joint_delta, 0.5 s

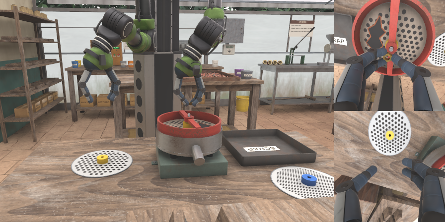R joints 45 -16 119 -29 -75 -133, 275 -490 1032, 0 0 -100, 4 100 0, 50, tips 0 -34 146, 12 33 147, -12 33 147. L joints -49 24 69 34 -80 109, 403 -227 1005, 3 6 -100, -45 -89 -7, 7, tips 0 11 145, 12 -13 146, -12 -12 146. Torso joints 843. Base. Camera 1016 -774 1189, -78 57 -26, 59 81 0

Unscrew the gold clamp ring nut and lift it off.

R248483512409359719501t500500500i500499500m500499500 L641422656471510648493t500492497i500507498m500506498
